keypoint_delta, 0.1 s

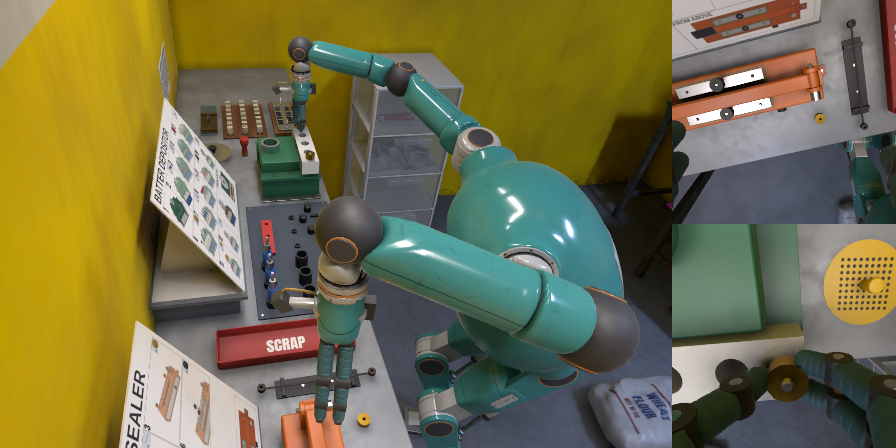R -65 722 1376, 2 100 1, -18 -1 98, 16, tips 0 -17 145, 12 15 145, -12 17 147. L 35 561 392, 0 100 0, 8 0 100, 126, tips 0 75 145, 12 -74 147, -12 -74 147. Base. Camera 862, 4 63 78, 100 -7 0

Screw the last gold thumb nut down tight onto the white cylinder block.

R499499501495500513505500484t500529484i500481492m500475489 L500500500 B500500500
